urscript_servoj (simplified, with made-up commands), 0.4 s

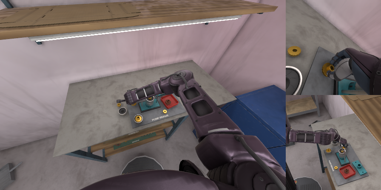R joints 81 11 -120 88 40 -66 110, 531 12 937, -1 -1 -100, 99 -16 -1, 21, tips 13 24 104, 20 57 105, 5 57 105, -8 34 55, -18 33 50. Torso joints 806. Base. Head -7 52. Camera 127 -11 1521, 62 -7 -78, -12 -99 0
servoj([1.4195, 0.1913, -2.0936, 1.5276, 0.7067, -1.1475, 1.9250])
rq_move(189)
set_thumb([0.013, 0.024, 0.104])
set_index([0.020, 0.057, 0.105])
set_middle([0.005, 0.057, 0.105])
set_ring([-0.008, 0.034, 0.055])
set_little([-0.018, 0.033, 0.050])
set_torso([0.806])
set_base([0.000, 0.000, 0.0000])
set_head([-0.1219, 0.9005])

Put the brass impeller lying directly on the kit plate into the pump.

servoj([1.4066, 0.1877, -2.0952, 1.5144, 0.6957, -1.1419, 1.9270])
rq_move(196)
set_thumb([0.012, 0.026, 0.104])
set_index([0.020, 0.053, 0.106])
set_middle([0.005, 0.054, 0.105])
set_ring([-0.008, 0.034, 0.056])
set_little([-0.017, 0.033, 0.050])
set_base([0.000, 0.000, -0.0002])
